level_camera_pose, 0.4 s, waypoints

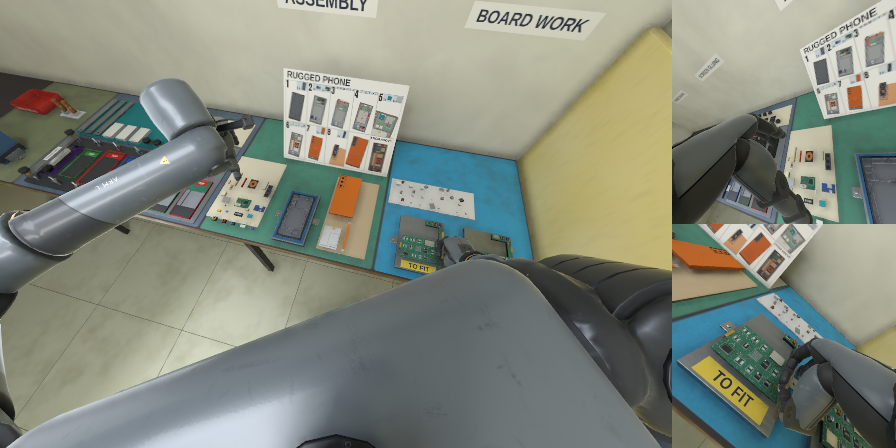R 315 640 229, 0 100 0, 15 0 99, 0, tips 17 35 108, 25 56 110, 6 45 64, -13 42 57. L -253 408 409, 0 100 0, 34 0 -94, 96, tips 17 13 122, 29 -106 123, 6 -107 125, -18 -107 121. Base. Camera 676, 0 88 48, 100 0 0
R579660307500600500515500599000t500500500i500500500m500500500r500500500 L437602352500600500534500406096t500500500i500500500m500500500r500500500 B500500500

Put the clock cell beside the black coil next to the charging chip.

R579661307500600500515500599000t501505498i500495498r500499500
